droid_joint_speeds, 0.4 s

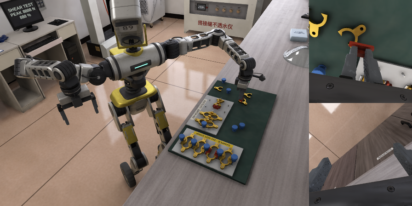R joints 12 115 13 118 -56 100 -149, 292 -362 297, 0 0 -100, 0 100 0, 110. L joints 94 86 -102 99 -91 83 43, 371 477 69, 0 1 -100, 51 -86 -1, 13. Torso joints 362. Base. Camera 1043 -392 881, -70 34 -63, 49 87 -8

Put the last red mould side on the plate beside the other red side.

[0.00, 0.00, 0.00, 0.00, 0.00, 0.00, 0.00, 0.00, -0.08, -0.09, 0.10, 0.62, -0.08, 0.02, -1.15, 1.00, 0.000, 0.000, 0.000, 0.000]
